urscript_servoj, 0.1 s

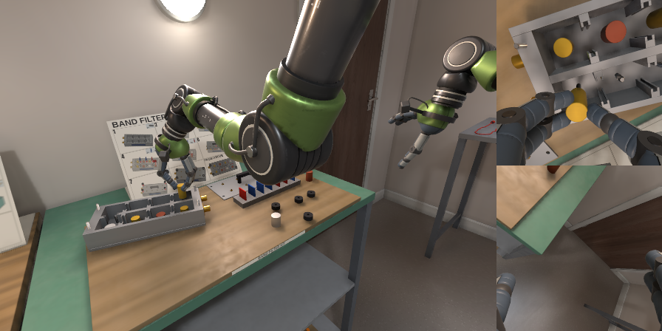R joints 5 -24 139 16 -108 25, 394 -221 186, 67 -7 -74, 62 -48 62, 126, tips 0 -75 146, 12 74 147, -12 74 147. L joints 11 19 82 -31 -76 -127, 606 378 103, 0 -1 -100, 45 89 -1, 12, tips 0 15 145, 12 -14 147, -12 -15 146. Torso joints 783. Base. Camera -43 417 404, 86 -34 -38, -39 -92 -6
servoj([0.0908, -0.4258, 2.4194, 0.2812, -1.8863, 0.4361]) # right
rq_move(0) # right
set_thumb([0.000, -0.075, 0.146]) # right
set_index([0.012, 0.074, 0.147]) # right
set_middle([-0.012, 0.074, 0.147]) # right
servoj([0.1937, 0.3302, 1.4227, -0.5412, -1.3181, -2.2099]) # left
rq_move(230) # left
set_thumb([0.000, 0.015, 0.145]) # left
set_index([0.012, -0.014, 0.147]) # left
set_middle([-0.012, -0.015, 0.146]) # left
set_torso([0.783])
set_base([0.000, 0.000, 0.0000])

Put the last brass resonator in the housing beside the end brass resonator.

servoj([0.1953, 0.3302, 1.3693, -0.5423, -1.2720, -2.1831]) # left
rq_move(255) # left
set_thumb([0.000, 0.007, 0.142]) # left
set_index([0.012, -0.004, 0.143]) # left
set_middle([-0.012, -0.008, 0.143]) # left
set_base([0.000, 0.000, 0.0003])
